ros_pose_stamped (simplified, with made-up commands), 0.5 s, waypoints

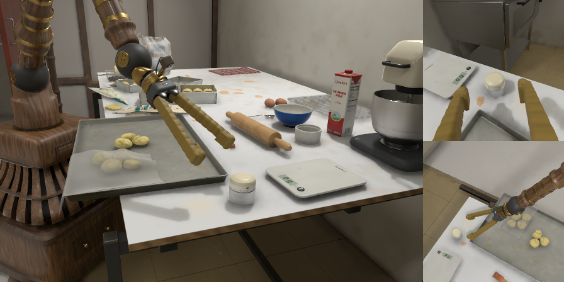R 1035 -289 109, 81 -13 -58, -17 -99 0, 105. Camera 1364 -984 418, -41 84 -35, 90 44 1
pose: {position: {x: 1.0349, y: -0.2895, z: 0.1092}, orientation: {x: 0.885, y: -0.075, z: 0.458, w: 0.037}}
gripper: {position: 0.1045}

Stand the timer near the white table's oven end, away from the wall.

pose: {position: {x: 1.0778, y: -0.2977, z: 0.0815}, orientation: {x: 0.884, y: -0.074, z: 0.460, w: 0.041}}
